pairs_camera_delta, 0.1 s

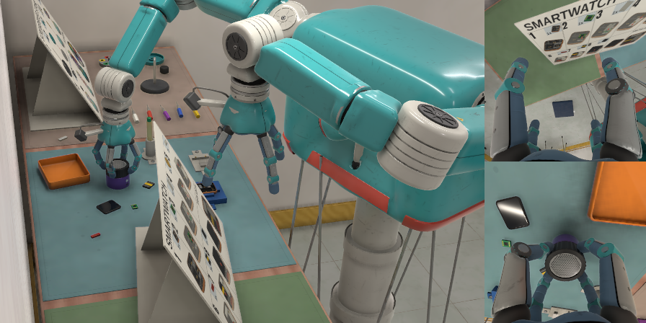R -295 13 1811, -6 86 50, 22 -48 85, 49, tips 0 -31 122, 31 0 122, 0 31 122, -31 0 122. L 4 8 1224, -5 86 51, -61 -43 66, 126, tips 0 73 123, 73 0 123, 0 -73 123, -73 0 123. Base. Camera 991, 5 -86 -51

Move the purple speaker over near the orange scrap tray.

R: position x=+2 y=+8 z=+6 rotation rx=+0.1 ry=-1.7 rz=-1.0 grip=-15 thumb thumb_x=+0 thumb_y=+20 thumb_z=-8 index index_x=-29 index_y=+0 index_z=-12 middle middle_x=+0 middle_y=-29 middle_z=-13 ring ring_x=+28 ring_y=+0 ring_z=-12 | L: position x=+0 y=+0 z=+0 | base forward=+0 left=+0 turn_left=+0.0
